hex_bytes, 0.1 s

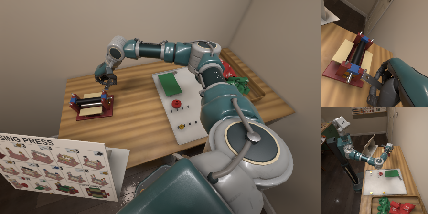R -269 461 426, -1 100 0, -100 -1 6, 7, tips 18 31 106, 18 62 108, 6 45 62, -10 43 56, -22 42 51. Base. Head -36 58. Camera 1377, 0 85 53, 100 0 0

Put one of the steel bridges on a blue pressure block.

8989447C17F480A7A5FFF800800800800800800800800800800800800800800800800800800800800
